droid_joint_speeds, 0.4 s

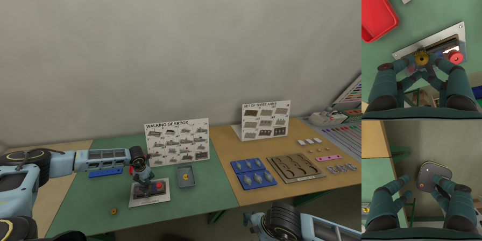R joints 52 76 -100 133 -132 65 49, 261 -255 129, -1 0 -100, -95 -32 0, 41, tips 19 -29 131, 19 28 131, -19 28 131, -19 -29 131. L joints 57 59 -95 103 -114 64 -44, 378 268 93, -5 1 -100, -8 -100 0, 22, tips 19 19 130, 19 -19 131, -19 -5 126, -19 5 126. Torso joints 831. Base. Camera 135 16 780, 74 15 -65, 20 -98 0

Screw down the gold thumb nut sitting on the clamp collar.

[0.00, 0.00, 0.00, 0.00, 0.00, 0.00, 0.00, 0.63, 0.000, 0.000, 0.000, 0.000, 0.000, 0.000, 0.000, 0.000, 0.000, 0.000, 0.000, 0.000, 0.24, -0.02, -0.28, -0.04, -0.02, -0.09, -2.02, 0.94, 0.000, 0.000, 0.000, 0.000, 0.000, 0.000, 0.000, -0.003, 0.000, 0.000, 0.000, 0.000, 0.001, 0.000, 0.000, 0.000]
